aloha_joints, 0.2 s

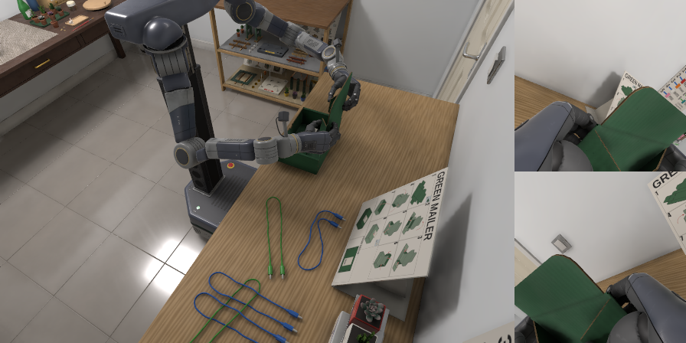R joints 44 35 -45 85 90 -56 22, 576 -99 189, -1 98 -21, 100 2 2, 29, tips 14 20 124, 21 64 125, 4 64 124, -12 62 122, -28 63 109. L joints 50 54 -81 87 110 -26 24, 576 31 188, -2 -98 -21, -100 2 -2, 39, tips 14 -10 124, 21 -66 125, 4 -62 126, -12 -61 121, -28 -66 110. Torso joints 634. Base. Camera 756 -826 848, -34 54 -77, 88 48 -5
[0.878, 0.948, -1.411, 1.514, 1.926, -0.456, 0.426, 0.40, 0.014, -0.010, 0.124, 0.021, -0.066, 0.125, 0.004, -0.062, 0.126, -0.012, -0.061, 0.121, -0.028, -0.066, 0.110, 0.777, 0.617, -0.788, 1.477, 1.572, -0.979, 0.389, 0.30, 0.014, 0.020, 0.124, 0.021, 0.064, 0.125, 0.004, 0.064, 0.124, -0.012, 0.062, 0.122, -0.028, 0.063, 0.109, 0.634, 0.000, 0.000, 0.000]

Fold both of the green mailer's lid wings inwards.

[0.875, 0.959, -1.430, 1.523, 1.903, -0.419, 0.463, 0.26, 0.015, -0.021, 0.124, 0.021, -0.061, 0.124, 0.004, -0.058, 0.125, -0.012, -0.060, 0.121, -0.028, -0.059, 0.110, 0.770, 0.605, -0.790, 1.488, 1.555, -0.952, 0.400, 0.20, 0.015, 0.027, 0.123, 0.021, 0.059, 0.124, 0.004, 0.060, 0.124, -0.012, 0.059, 0.121, -0.028, 0.061, 0.109, 0.634, 0.000, 0.000, 0.000]
